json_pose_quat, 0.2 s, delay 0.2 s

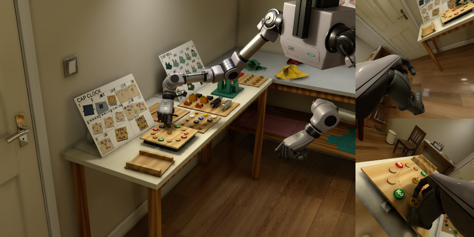R 533 -414 36, 1 7 -100, 69 72 5, 14, tips 16 26 108, 22 64 110, 5 45 65, -12 42 57, -28 40 52. L 420 330 174, 0 0 -100, -87 50 0, 28, tips 16 -17 109, 24 -76 110, 5 -43 74, -11 -40 65, -27 -38 59. Base. Camera 1546 1363 1037, -47 -78 -42, -86 51 0
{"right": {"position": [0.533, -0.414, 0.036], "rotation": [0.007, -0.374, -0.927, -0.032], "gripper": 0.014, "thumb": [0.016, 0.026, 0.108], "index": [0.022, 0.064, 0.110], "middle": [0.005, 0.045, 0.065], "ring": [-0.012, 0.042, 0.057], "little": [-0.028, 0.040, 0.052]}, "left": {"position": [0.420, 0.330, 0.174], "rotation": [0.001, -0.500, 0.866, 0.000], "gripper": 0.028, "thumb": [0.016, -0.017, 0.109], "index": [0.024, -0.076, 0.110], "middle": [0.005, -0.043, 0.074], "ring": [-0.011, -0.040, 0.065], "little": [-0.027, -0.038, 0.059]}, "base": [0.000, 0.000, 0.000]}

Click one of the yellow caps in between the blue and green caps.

{"right": {"position": [0.533, -0.414, 0.030], "rotation": [0.007, -0.373, -0.927, -0.032], "gripper": 0.000, "thumb": [0.016, 0.031, 0.106], "index": [0.022, 0.058, 0.107], "middle": [0.005, 0.045, 0.064], "little": [-0.028, 0.040, 0.051]}, "left": {"position": [0.420, 0.330, 0.173], "thumb": [0.016, -0.018, 0.108], "ring": [-0.012, -0.040, 0.066]}}
